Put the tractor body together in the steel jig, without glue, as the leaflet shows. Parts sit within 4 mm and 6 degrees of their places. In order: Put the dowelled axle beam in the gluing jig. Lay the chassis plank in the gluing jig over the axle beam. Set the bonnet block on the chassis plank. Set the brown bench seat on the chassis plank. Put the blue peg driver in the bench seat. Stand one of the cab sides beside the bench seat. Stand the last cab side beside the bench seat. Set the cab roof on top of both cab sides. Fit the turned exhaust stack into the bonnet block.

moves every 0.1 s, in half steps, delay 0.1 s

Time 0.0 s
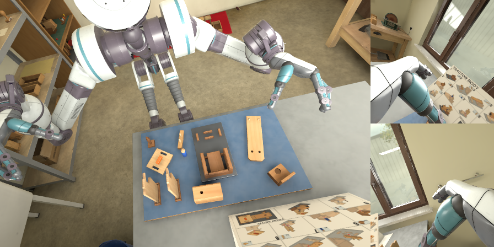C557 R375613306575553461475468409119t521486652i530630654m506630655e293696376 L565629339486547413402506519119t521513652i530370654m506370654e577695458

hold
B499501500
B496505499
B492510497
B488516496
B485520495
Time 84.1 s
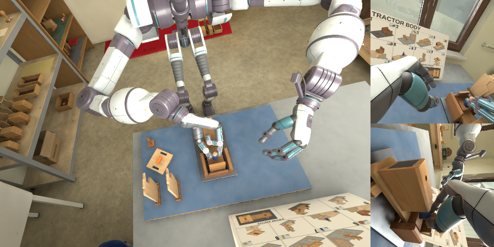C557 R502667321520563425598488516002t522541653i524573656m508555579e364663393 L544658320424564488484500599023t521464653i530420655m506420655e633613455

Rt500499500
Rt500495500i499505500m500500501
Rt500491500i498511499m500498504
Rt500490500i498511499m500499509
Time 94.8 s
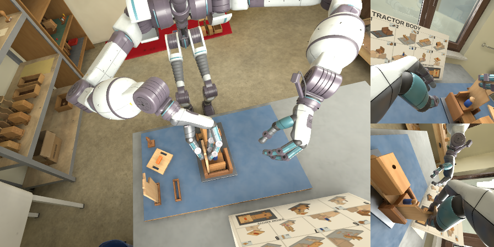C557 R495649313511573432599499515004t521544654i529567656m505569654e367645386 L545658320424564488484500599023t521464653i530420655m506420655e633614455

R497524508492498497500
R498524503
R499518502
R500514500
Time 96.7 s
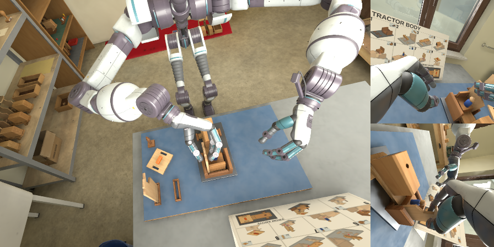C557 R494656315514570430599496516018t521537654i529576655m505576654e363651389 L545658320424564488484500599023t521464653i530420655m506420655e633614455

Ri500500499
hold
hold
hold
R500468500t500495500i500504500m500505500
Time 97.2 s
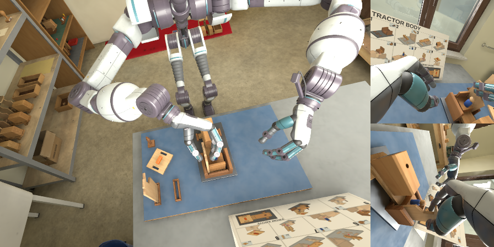C557 R494656315514570429599496516021t521537653i529579654m505579654e363651389 L545658320424564488484500599023t521464653i530420655m506420655e633614455

R498436499t500492500i500508500m500508500
R492402497497500500500t500491500i500509500m500509500e504446488
R479398492
R450410477499500502500
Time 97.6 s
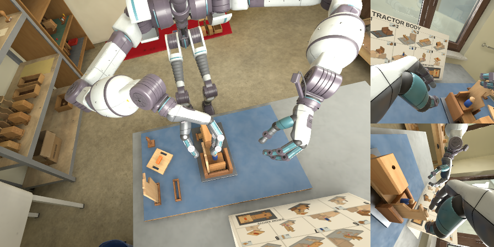C557 R493642314514569429599497516037t521529653i529587654m505587654e364646388 L545658320424564488484500599023t521464653i530420655m506420655e633614455

R420440463
R400474450499500502500
R392500447496500502500e448500533
R394520448e444508538
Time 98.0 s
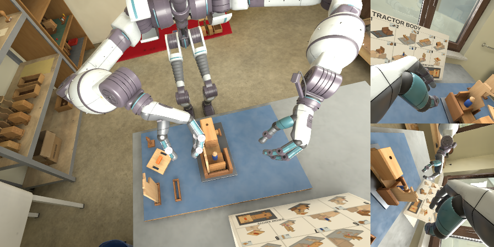C557 R480632308513569428599498516041t521528653i529588654m505589654e359639390 L545658320424564488484500599023t521464653i530420655m506420655e633614455

R395530450498500503500
R397538451
R401538452499500502500
R412536457499500502500
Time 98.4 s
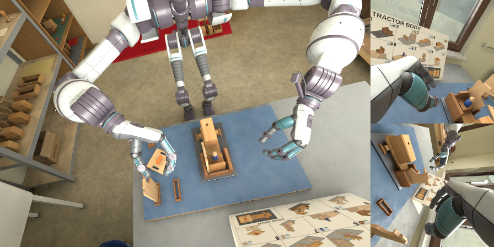C557 R456638296513567427599499517041t521527653i529588654m505589654e349642397 L545658320424564488484500599023t521464653i530420655m506420655e633614455

R428532466e476508522
R457526481
R485520494
R501514498499500502500
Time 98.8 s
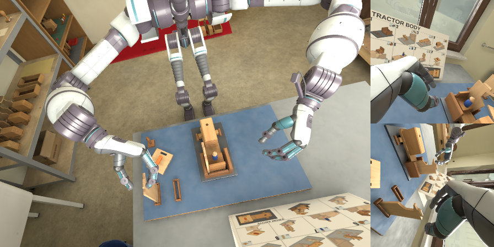C557 R444644290513567427599500517041t521527653i529588654m505589654e344644402 L544658320424564488484500599023t521464653i530420655m506420655e633613455

hold
hold
hold
R499520504501502498500t500501500i500499500m500499500
R499540504t500505500i500496500m500495500
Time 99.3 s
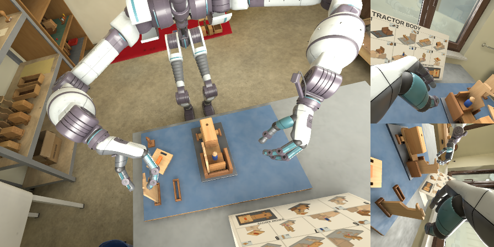C557 R444645290512567427599501517041t521527653i529588654m505589654e344645402 L545658320424564488484500599023t521464653i530420655m506420655e633613455

R498554503
R499552502i500496500m500495500
R500542500t500503500i500496500m500495500
R500532500i500496500m500495500
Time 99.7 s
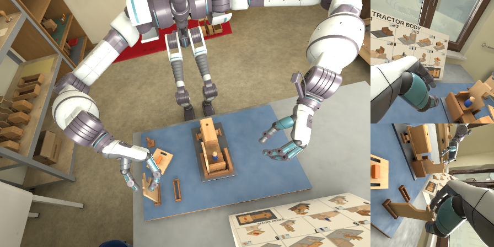C557 R444654291512567427599500516032t521532653i529585654m505584654e342649404 L545658320424564488484500599023t521464653i530420655m506420655e633613455

R500514500t500502500i500496500m500495500
Rt500503500i500496500m500495500
Ri500496500m500495500
Rt500503500i500496500m500495500
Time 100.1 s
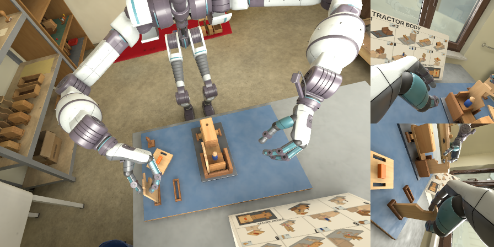C557 R444658291512567427599500516024t522534653i529580654m505578654e342651405 L545658320424564488484500599023t521464653i530420655m506420655e633613455

Rt500503500i500496500m500495500
Rt500503500i500496500m500495500
Rt500504500i500496500m500495500
Ri501496500m500495500
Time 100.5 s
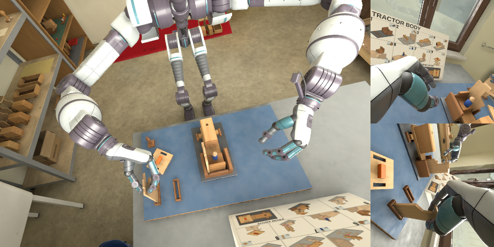C557 R444658291512567427599500516015t522538653i529575654m505572654e342651405 L545658320424564488484500599023t521464653i530420655m506420655e633613455

Rt500504500i501496500m500495500
Rt500504500i500495500m500496500
Rt500499500i500495500
Ri500495500m500500499
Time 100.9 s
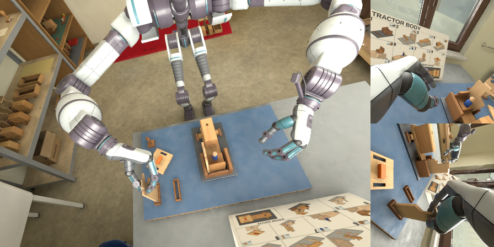C557 R444658291512567427599500516008t522541653i530571655m505567655e342651405 L545658320424564488484500599023t521464653i530420655m506420655e633613455

Rt500502500i500499500m501498499
Rt500507499i500499499
Rt500511498i500497498m501496499
Rt501511497i500496498
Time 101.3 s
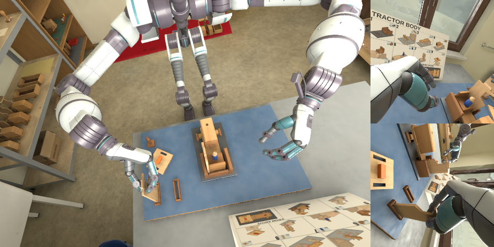C557 R444658291512567427599500516005t522541653i530567655m506566655e342651405 L545658320424564488484500599023t521464653i530420655m506420655e633613455

Ri499495498m500494498
hold
R500498500
R500486500e500490497
R500468500e498480496
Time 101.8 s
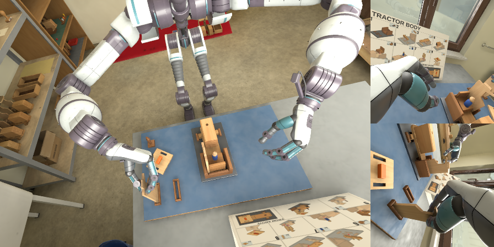C557 R444658291512567427599500516003t522542653i529567654m506566655e342651405 L545658320424564488484500599023t521464653i530420655m506420655e633613455

R502444501
R506428502
R520418507
R536414515
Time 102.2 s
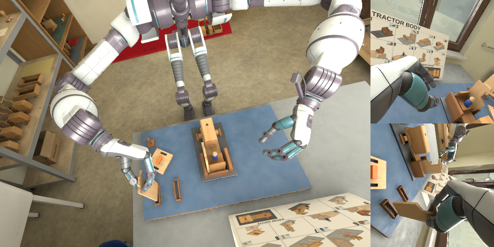C557 R444648291512567427599500516003t522542653i529567654m506565655e343646403 L545658320424564488484500599023t521464653i530420655m506420655e633614455

R558416523e526462472
R576424529e534462468
R589432534e542466464
R597440537e549470461
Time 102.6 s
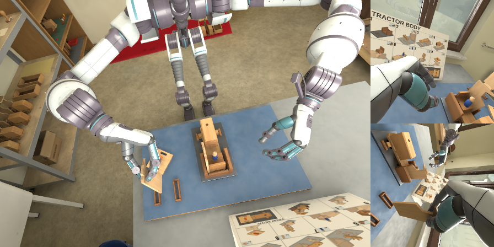C557 R454632295512567427599500516003t522542653i529567654m506565655e348639397 L545658320424564488484500599023t521464653i530420655m506420655e633614455

R600444540500500497500e550472463
R600444537e556468462
R600446540e561466461
R602448541e566464462
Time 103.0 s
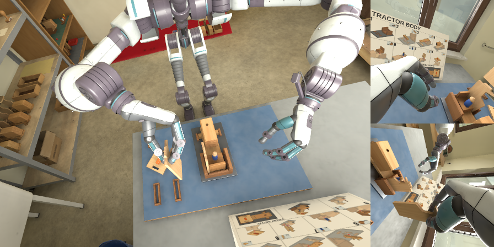C557 R474620303513567427599499516003t522542653i529567654m506565655e359633390 L545658320424564488484500599023t521464653i530420655m506420655e633614455

R603450542t499509497m500495497e566464465
R605456540
R607474540
R605498540
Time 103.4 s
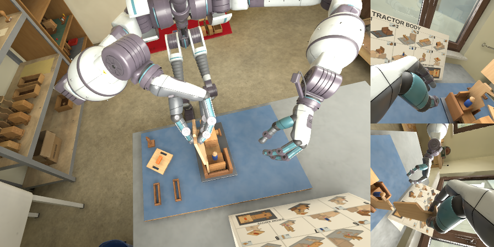C557 R492611310513567427599499516003t522542653i529567654m506564655e373625382 L545658320424564488484500599023t521464653i530420655m506420655e633614455

R583540532
R556578522e520534493
R526594509e496546502
R506584502e485544506
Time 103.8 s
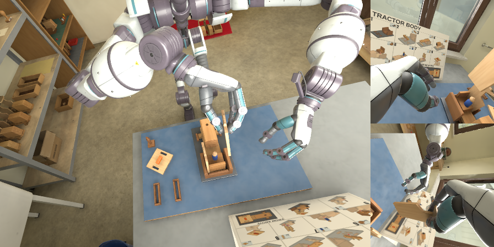C557 R512614317512567427599499516003t522542653i529567654m505564654e383627378 L545658320424564488484500599023t521464653i530420655m506420655e634614455

R497562500
R500542500
R502524501
R502516501
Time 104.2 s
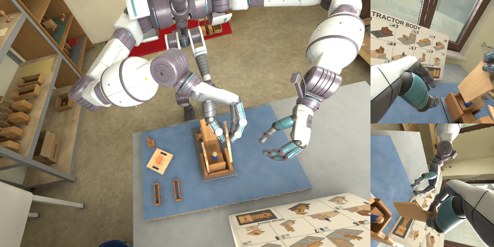C557 R513629318513567427599499516003t522542653i529567654m505564654e381634379 L544659320424564488484500599023t521464653i530420655m506420655e633614455

hold
hold
hold
R500500500501494506500
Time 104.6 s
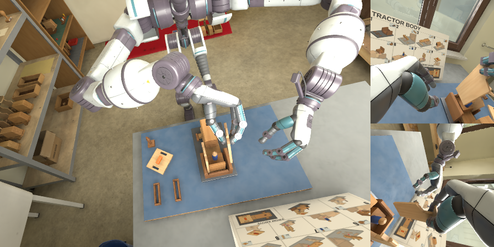C557 R514632318513567427599499516003t522542653i529567654m505564654e381635379 L545658320424564488484500599023t521464653i530420655m506420655e633614455

R500500500501488508500
R500498500502484511500
R498498499502484511500
R498498499501490508500
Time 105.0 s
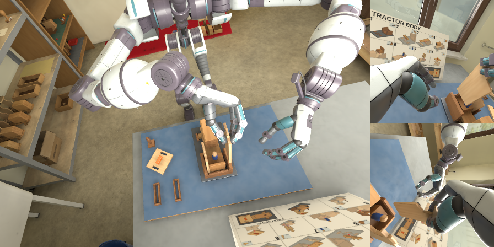C557 R514632318515568428597503523003t522542653i529567654m505564654e381634379 L545658320424564488484500599023t521464653i530420655m506420655e633614455

hold
hold
hold
R501510496504500501500t498509498i501496499
R502520491508500503500
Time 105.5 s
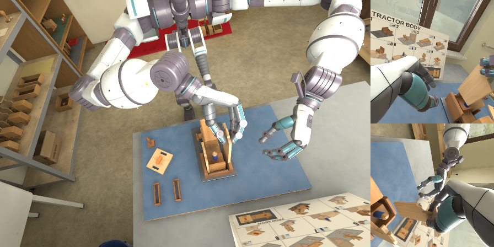C557 R513632318515569429596507527003t522542653i529567654m505564654e382633378 L545658320424564488484500599023t521464653i530420655m506420655e633614455

R502528487510500503500
R501528486512500501500
R497524488509500502500
R493518492504500501500
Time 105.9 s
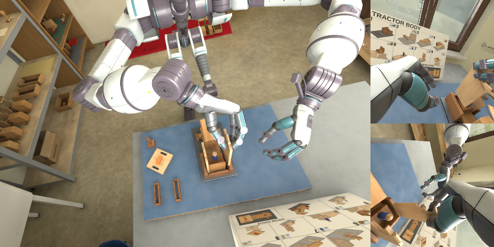C557 R514638315514574434596506528003t522542653i530567654m505564654e384634378 L545659320424564488484500599023t521464653i530420655m506420655e633614455

R494516498
R496520499
R498524499
R498526499501500498500
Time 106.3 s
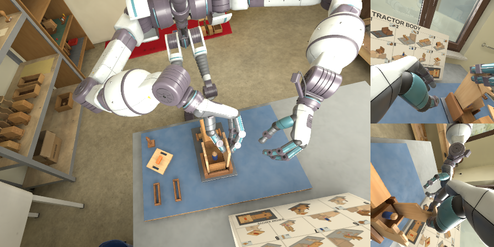C557 R513641315514575435596506528003t522542653i530567654m505564654e384636378 L545658320424564488484500599023t521464653i530420655m506420655e633614455

R497524500500500497500e485514506
R498518503498498496500e485510506
R498514503
R499516504498498499500
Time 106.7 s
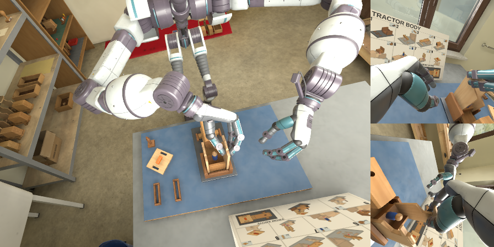C557 R512646315516574435596505529003t522542653i530567654m505564654e382639379 L545658320424564488484500599023t521464653i530420655m506420655e633614455

R499522504496500499500
R500526507494500498500
R497526510491500498500
R496524512488502499500
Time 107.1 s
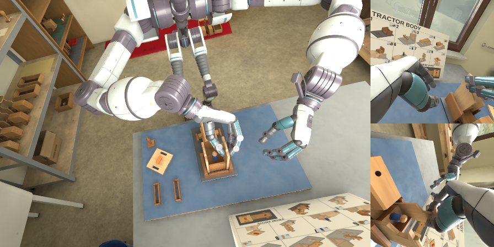C557 R512650316517572433596504529003t522542653i530567654m505565654e380642380 L545659320424564488484500599023t521464653i530420655m506420655e633613455

R498522509
R501522506
R502520501499500502500
R500516500
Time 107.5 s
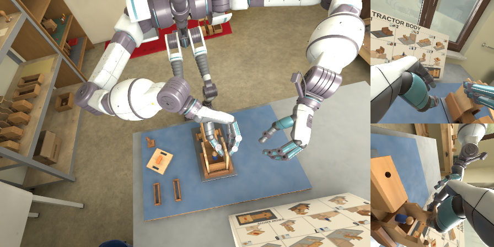C557 R512655318516569429596505528003t522542653i530567654m505565654e377645382 L545658320424564488484500599023t521464653i530420655m506420655e633613455

R500508500
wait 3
Rt500505499i500498499m500497499
Rt501500500i500499500m500499500
Rt500499500i500501500m500501500
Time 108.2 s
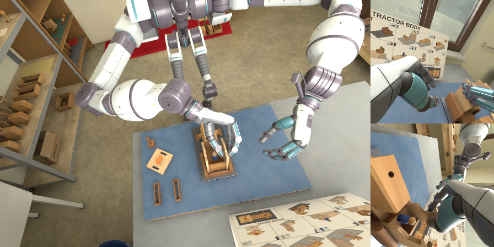C557 R512656318516568429596506527005t521541654i530568655m505565655e377646382 L545658320424564488484500599023t521464653i530420655m506420655e633613455

hold
Rt500499500i500501500m500502500
Ri500502500m500502500
Rt500495500i500506500m500505500
Rt500493500i500509500m500511500
Rt500495500m500511500
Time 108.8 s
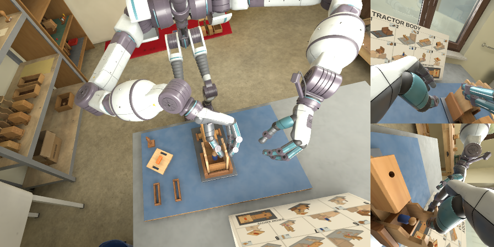C557 R512656318516568429596506527010t521539654i530571655m505568655e377646382 L545658320424564488484500599023t521464653i530420655m506420655e633613455

Rt501499500m501508500
Rt501502500i499502500
Rt500503500
Rt500502500
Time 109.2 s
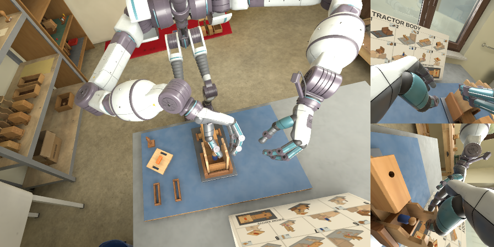C557 R512656317516568429596506527022t521536654i530578655m506579655e377646382 L545658320424564488484500599023t521464653i530420655m506420655e633613455

hold
hold
R500470500
R500442500
R502422501e511454488
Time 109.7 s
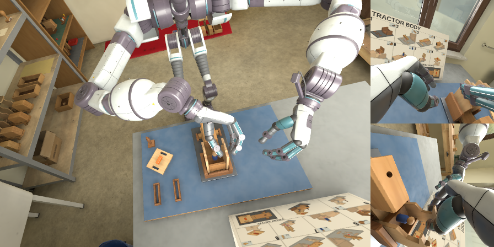C557 R512652317516568429596506527021t521537654i530579655m506579655e378646382 L545659320424564488484500599023t521464653i530420655m506420655e633614455

R502432501e510456490
R500454500
hold
hold
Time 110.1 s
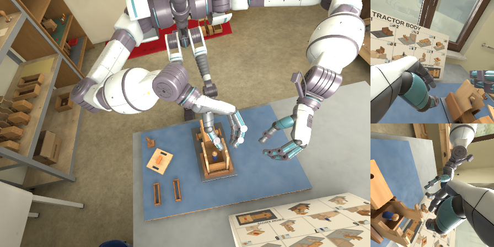C557 R512641318516569429596506528021t521537654i530579655m506579655e379638380 L545658320424564488484500599023t521464653i530420655m506420655e633614455

R500500497
hold
Rt500499500i500503501m500499499
Rt500488502i499515503m500491493
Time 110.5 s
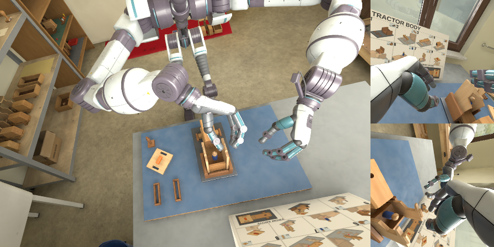C557 R512641317516569429596506528021t521537654i530579655m506579655e379638380 L545658320424564488484500599023t521464653i530420655m506420655e633614455

Rt500470502i496533502m501478472
Rt500461500i494539499m502479454
Rt500462497i493535495m502488452
Rt500475496m501496470
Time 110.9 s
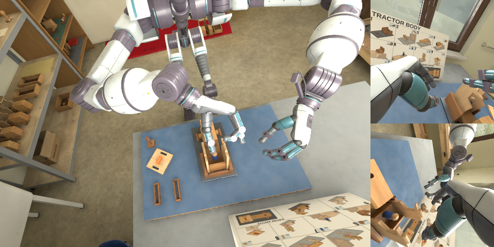C557 R512641317516568429596506527060t521505655i525615657m507556617e379638380 L545658320424564488484500599023t521464653i530420655m506420655e633614455

hold
Rm500499493
Ri500501500
hold
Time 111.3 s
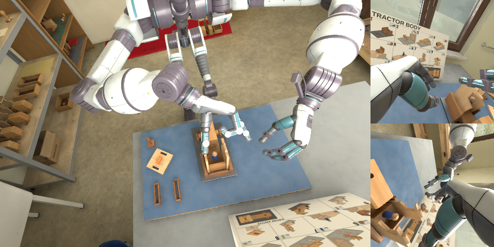C557 R512641317516568429596506527084t521487652i521629653m508554595e379638380 L545658320424564488484500599023t521464653i530420655m506420655e633614455

R500498500t500505501i500493502
R497478500503504500500t500509501i500488502
R489450502506510499500t500511501
R459448505510518500500t500511500i500492500
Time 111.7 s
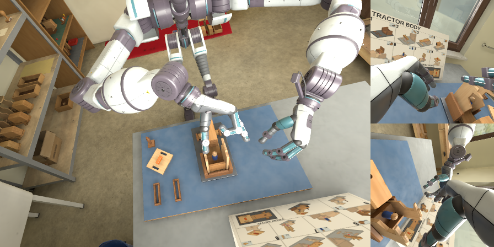C557 R511638317515569429596506526073t521493653i522620655m508554593e379637380 L545659320424564488484500599023t521464653i530420655m506420655e633614455

R421470509516526499500t500511500i500492500
R396498510518530496500t500511500i500490500e427492531
R388514509516530495500t500511500i500489500e416500540
R388524509516530495500t500511500i500489500
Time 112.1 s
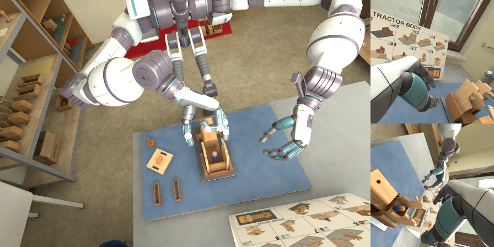C557 R495634319504576435600502509055t521507653i522609655m508554593e372633383 L545658320424564488484500599023t521464653i530420655m506420655e634614455

R390526510516528495500t500511500i500489500
R393528510516528495500t500510500i500489500
R393532510516528495500t500509500i500490500
R394540508516530492500t500507500i500495500e424510558
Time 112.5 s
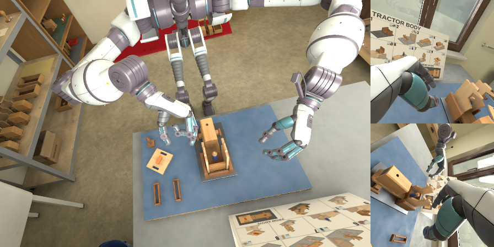C557 R473640322495583444599498489035t521520653i522596655m508554593e355636392 L545658320424564488484500599023t521464653i530420655m506420655e634614455

R397548508516530492500t500502500i500497500e423510563
R404560508514530491500t500502500
R415574507514528491500i500495500
R438590503513526490500t500499500i500499500
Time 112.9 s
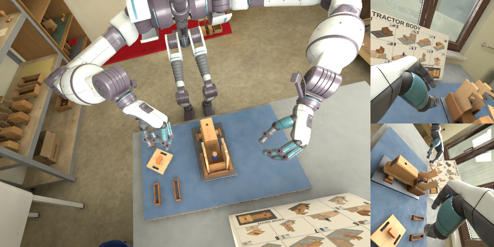C557 R452650324490588454594494468029t521524653i522592655m508554592e340638405 L545658320424564488484500599023t521464653i530420655m506420655e633614455

R459602502512524491500t500501500
R480600500508518493500e479528529
R493586500506512495500
R498558499502508497500
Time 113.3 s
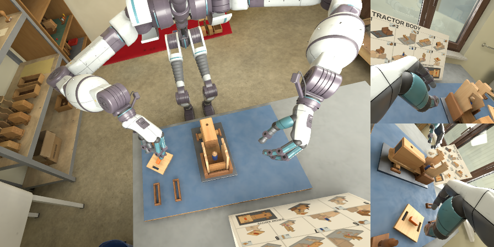C557 R444670325489592462588491454027t521525653i522591655m508554593e332645413 L545659320424564488484500599023t521464653i530420655m506420655e634614455

R500536500
R502516501
hold
hold
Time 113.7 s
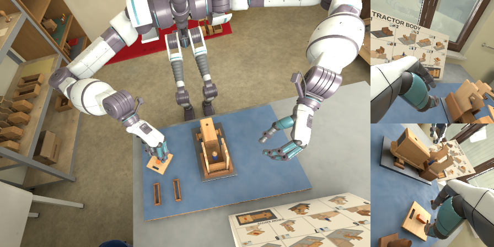C557 R444677325489592463587491451027t521525653i522591655m508554593e332648415 L545658320424564488484500599023t521464653i530420655m506420655e634614455

hold
R500512500t500503500i500497500
R499526502t500505500i500494500
R499534502
R499532502t500504500i501494500
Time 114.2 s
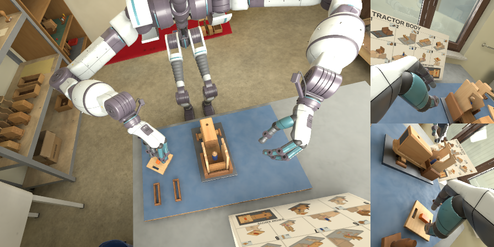C557 R444680325489592463587491451022t521528653i522587655m508554592e332649415 L545658320424564488484500599023t521464653i530420655m506420655e634614455

R500526500t500504500i501494500
R500520500t500504500i501494500
R500510500t500504500i500494500
Rt501505500i500495500
